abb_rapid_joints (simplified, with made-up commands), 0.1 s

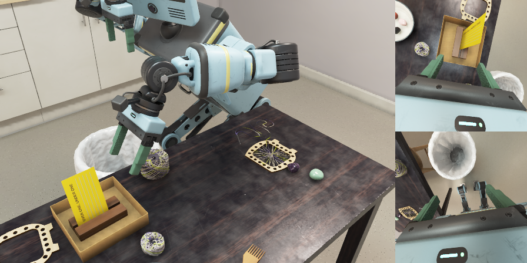R joints 166 -3 -69 72 -61 115 -92, 427 62 258, 0 0 -100, 0 -100 0, 110. L joints 14 123 37 91 107 -64 23, 638 443 143, 51 1 -86, 2 -100 0, 79. Torso joints 141. Camera 891 1022 644, -51 -64 -57, -78 62 0
T_ROB_R: MoveAbsJ [166.2,-2.7,-69.3,72.2,-60.9,115.2,-92.2], v10, fine, tool0;
T_ROB_R: g_MoveTo 110.0;
T_ROB_L: MoveAbsJ [14.4,123.1,36.7,91.0,107.3,-64.4,23.4], v10, fine, tool0;
T_ROB_L: g_MoveTo 79.5;
Set_torso [141.4];

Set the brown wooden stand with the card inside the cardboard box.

T_ROB_L: MoveAbsJ [16.7,123.6,37.5,89.9,108.8,-67.6,22.5], v200, fine, tool0;
